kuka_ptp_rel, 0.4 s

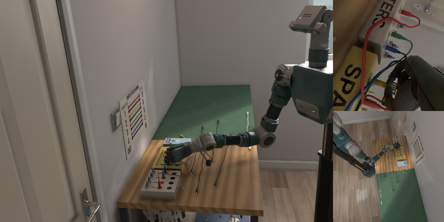R joints 9 14 -2 93 -20 -33 -41, 638 -322 76, 54 -76 -36, 82 57 2, 0, tips 17 38 106, 19 53 108, 7 43 64, -9 41 57, -21 41 52. Torso joints 795. Base. Camera 1047 1065 851, -28 -90 -34, -94 32 -8

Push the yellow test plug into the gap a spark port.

PTP_REL {A1 -0.23, A2 -0.43, A3 0.40, A4 -1.66, A5 -0.87, A6 1.83, A7 0.57}
SET_thumb({thumb_x 1.3, thumb_y 7.2, thumb_z -5.4})
SET_index({index_x 1.4, index_y -6.3, index_z -5.3})
SET_middle({middle_x 0.0, middle_y 1.8, middle_z -1.4})
SET_ring({ring_x -1.0, ring_y 1.9, ring_z -1.5})
